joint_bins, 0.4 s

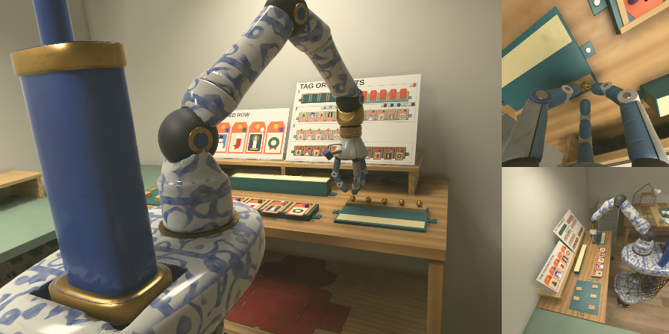R joints 29 43 9 93 -9 45 -45, 529 -196 910, -1 -1 -100, 87 50 -1, 23, tips 0 -19 147, 17 9 147, -17 10 147. Torso joints 585. Base. Camera -490 -428 1248, 85 47 -24, 46 -88 -9

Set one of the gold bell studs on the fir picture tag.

129 136 128 128 128 120 127 41 128 128 128 128 128 128 128 128 128 128 128 128 128
